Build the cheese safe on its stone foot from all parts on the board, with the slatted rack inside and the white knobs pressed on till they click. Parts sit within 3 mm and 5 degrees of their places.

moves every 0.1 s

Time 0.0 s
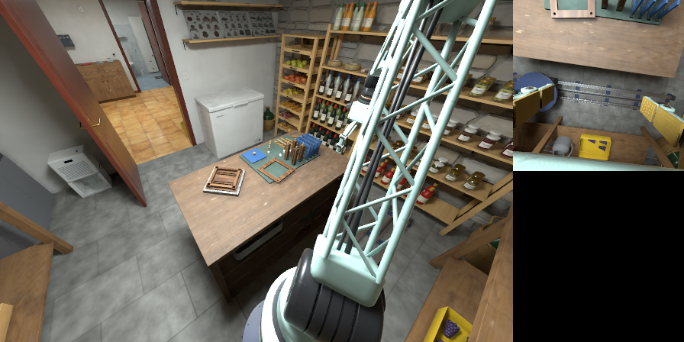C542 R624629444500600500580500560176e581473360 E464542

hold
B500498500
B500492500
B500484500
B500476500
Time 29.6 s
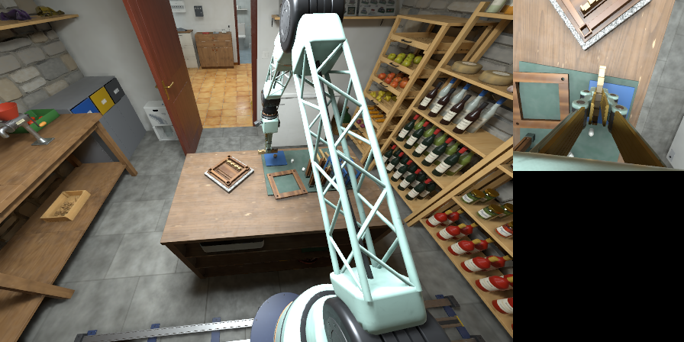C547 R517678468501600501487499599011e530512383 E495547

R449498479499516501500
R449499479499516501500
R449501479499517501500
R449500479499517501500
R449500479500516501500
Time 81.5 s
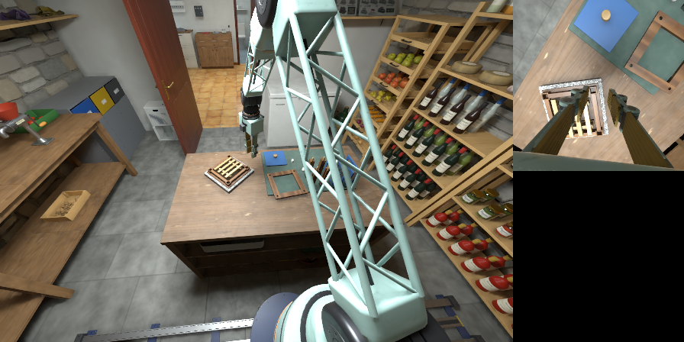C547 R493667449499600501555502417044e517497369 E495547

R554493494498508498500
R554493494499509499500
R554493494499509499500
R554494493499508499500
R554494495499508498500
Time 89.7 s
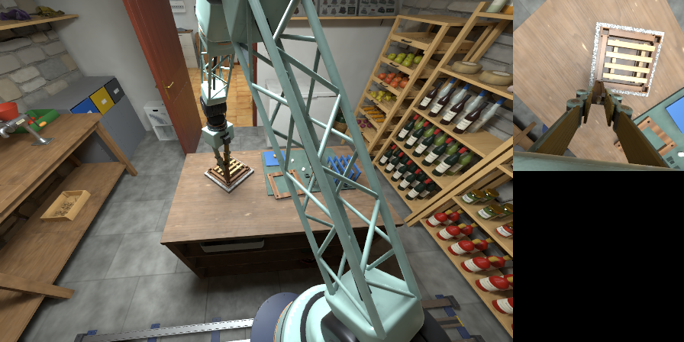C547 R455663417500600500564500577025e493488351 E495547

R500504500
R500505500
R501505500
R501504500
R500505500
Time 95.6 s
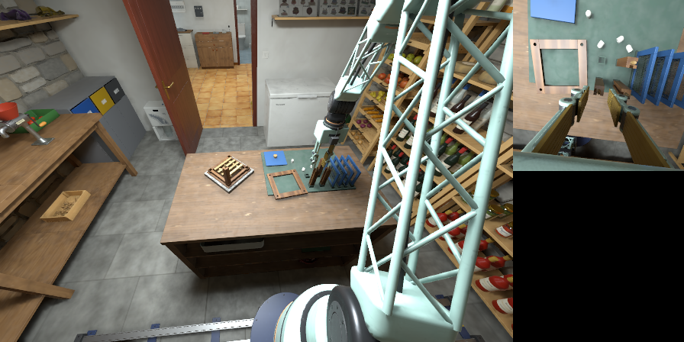C547 R585662420500600500600500509044e572479355 E495547

R501538500
R500531500
R500523500
R500511499
hold
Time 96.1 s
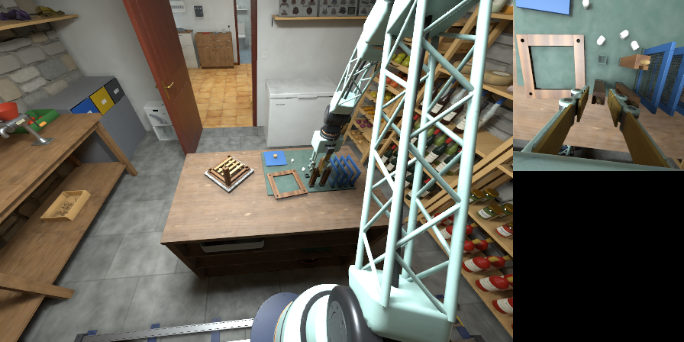C547 R585676420500600500600500509044e574488364 E495547

hold
R500499500500500500460
R500500500500500500460
R500500500500500500460
R500500500500500500460
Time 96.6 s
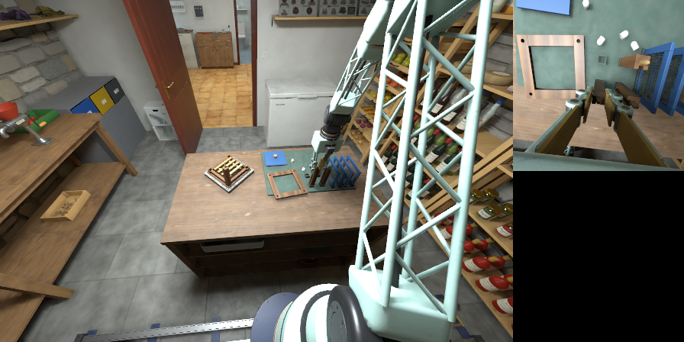C547 R585676420501600500600500509025e574488364 E495547

hold
hold
hold
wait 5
R500485500
R497469501500501500500
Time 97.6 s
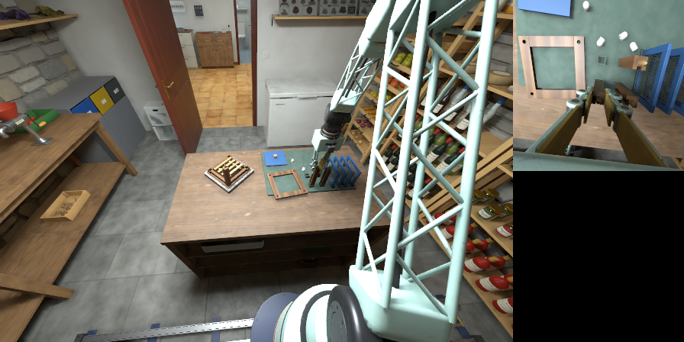C547 R584672419501600500600499509025e573487362 E495547

R484461504500504500500
R470465509500507500500
R458475513499509500500
R451484515499510500500
R448492517500511501500
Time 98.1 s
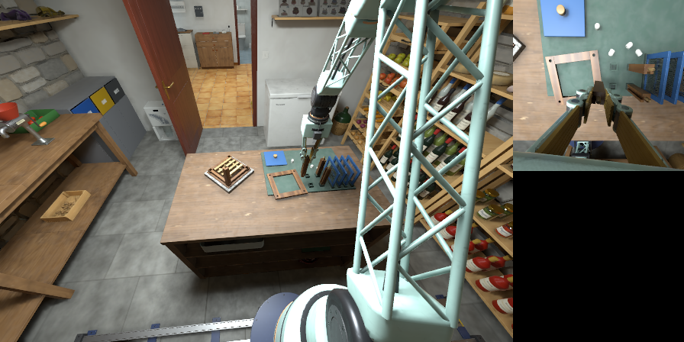C547 R568658425502600500600498496025e561478356 E495547

R447495516500511501500
R448497516501511502500
R448500516501511502500
R448502516501512502500
R447502515500512502500
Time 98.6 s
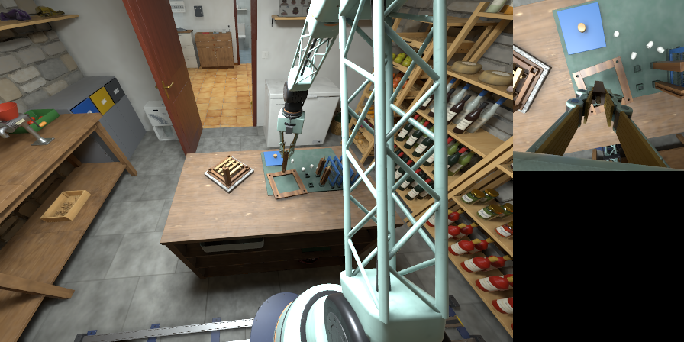C547 R538657433502600499596498473025e544481359 E495547

R447503516501511502500
R447503517501511502500
R448504516501511501500
R448504516501511501500
R447504516501512502500
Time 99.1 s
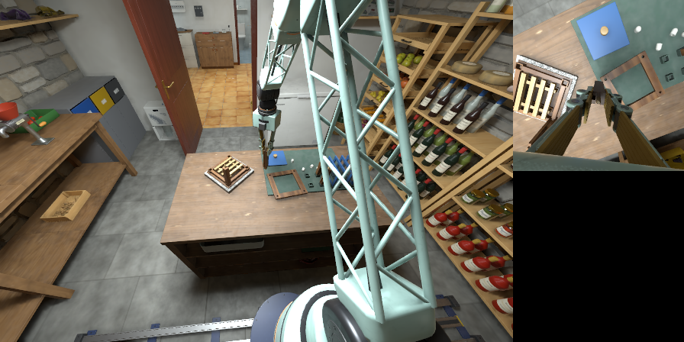C547 R513658441502600499589498455025e527487363 E495547

R448505516501512502500
R449506516501511502500
R451507515501510501500
R459509512501509501500
R471510509501506502500
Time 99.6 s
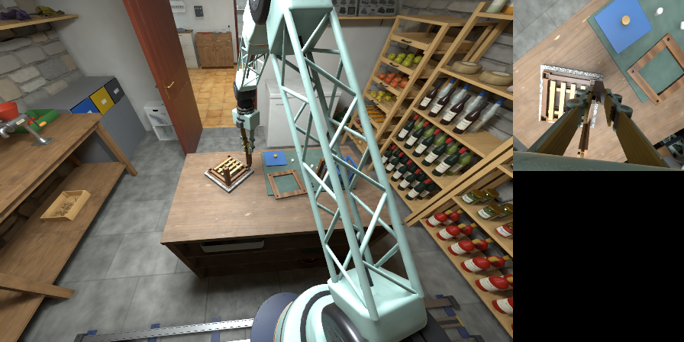C547 R487661448502600499579497438025e512497367 E495547

R485507505501503502500
hold
hold
hold
hold
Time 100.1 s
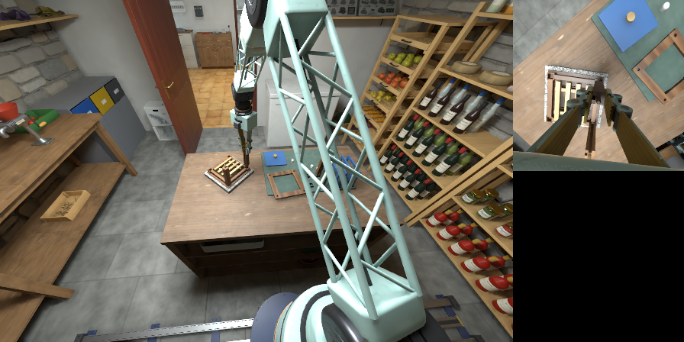C547 R483663450500600499577499436025e510498368 E495547

hold
R500502500
R500504500501500500500
R500505500
R500504499
R500504500
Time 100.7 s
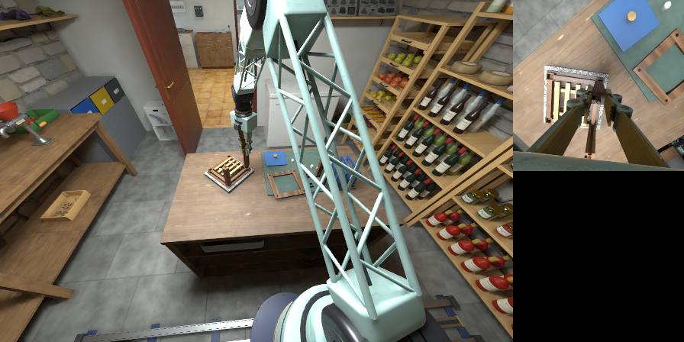C547 R483665449500600500577500436025e510499369 E495547

R500505500
R500505500
R500505500
R500504500
R500505500
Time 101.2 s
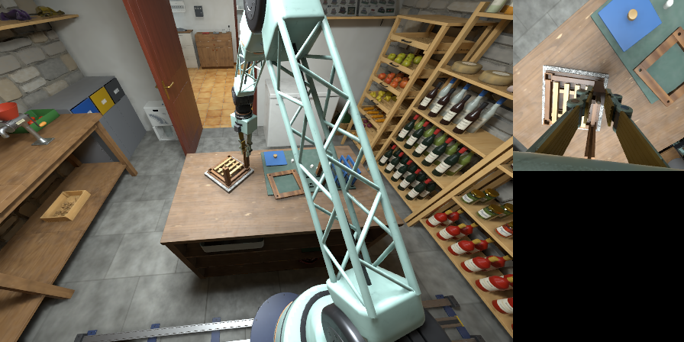C547 R483667449500600500577500436025e510500370 E495547

R500505500
R500505500
R500505500
R500505500
hold
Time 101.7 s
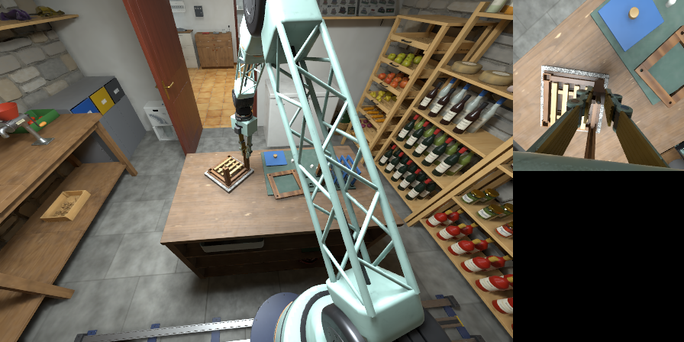C547 R483670450500600500577500436025e509502371 E495547

R500502500
hold
hold
R500500500
hold
hold
hold
R500500500500500500511
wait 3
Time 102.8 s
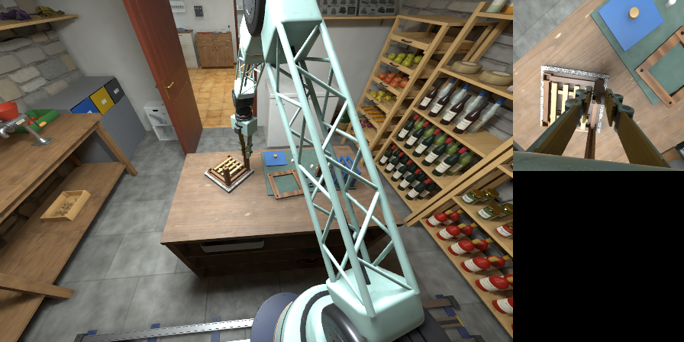C547 R483670450500600500577500436035e509502371 E495547

hold
hold
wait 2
R500486500
R500470500500500500508
R502454499
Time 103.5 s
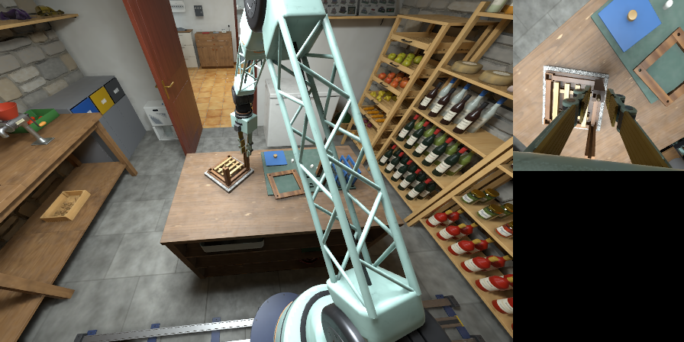C547 R483664449500600500577500436037e510498368 E495547

R507451498500502500500
R523460495499505500500
R540472490499507500500
R551485489499509500500
R553492488499510500500
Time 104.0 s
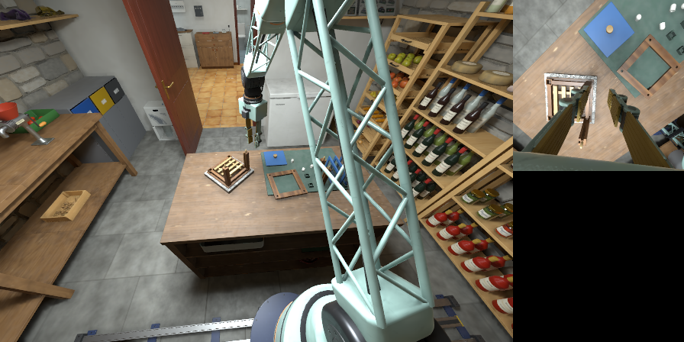C547 R494646447500600501572501430044e521484359 E495547

R553498487499510500500
R554501487499510499500
R554503487499510499500
R553504487499510499500
R554506487499510498500
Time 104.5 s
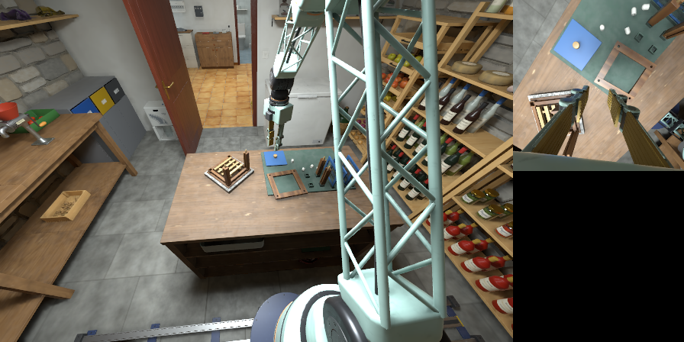C547 R526646439499600501556502417044e537478355 E495547

R553506487499510498500
R553506487499510499500
R553506487499509499500
R553507487499509498500
R552508488499510498500
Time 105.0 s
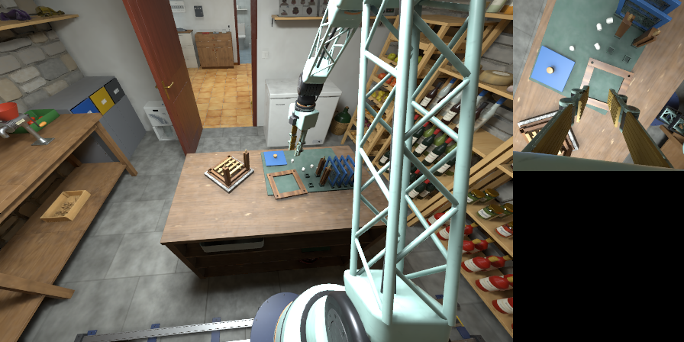C547 R554649433499600500540501408044e554477354 E495547

R552508487499510498500
R553507487500510499500
R553507487500510499500
R553508487499510498500
R551508488499509498500
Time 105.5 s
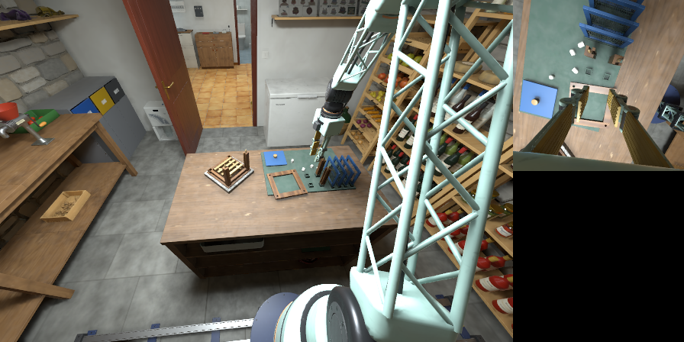C547 R580653426498600500524501403044e570477353 E495547

R550507488500509498500
R543505490500508498500
R532504492500506498500
R517503496
R505501499499501499500
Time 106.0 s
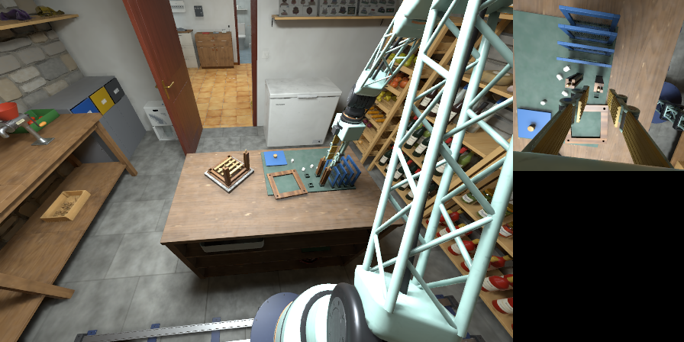C547 R602656421499600501510501401044e582478352 E495547

hold
hold
R500500500500500499500
hold
R500507500
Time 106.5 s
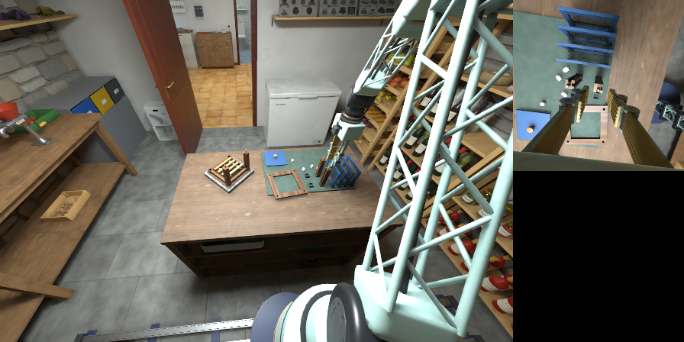C547 R602656421500600500510500400044e582479352 E495547

R500518500
R500531500
R500538500
R500536500
R500528500
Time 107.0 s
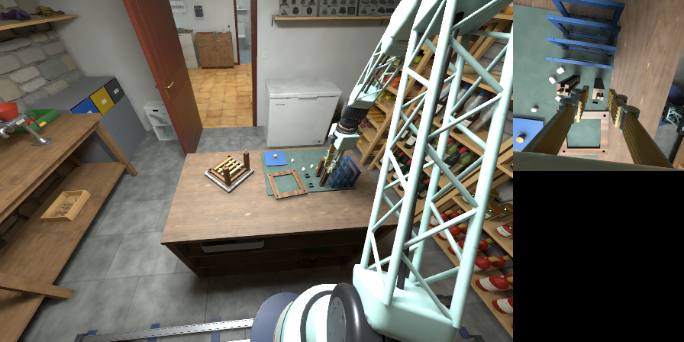C547 R602672421500600499510499400044e585488361 E495547

R500516500
R500506500
hold
hold
R500500500501500500460
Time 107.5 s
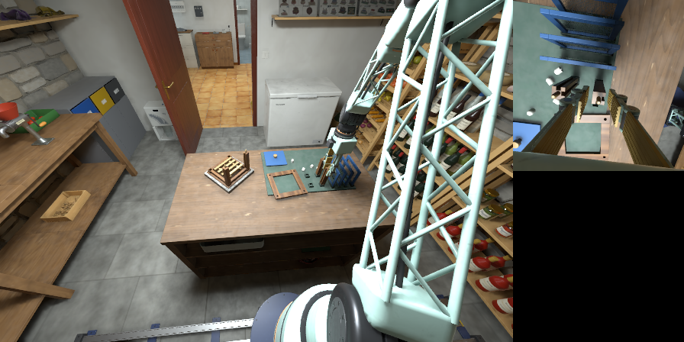C547 R602676421500600500510500400044e585490363 E495547

R500500500500500500460
R500500500500500500460
R500500500500500500467
hold
R500500500
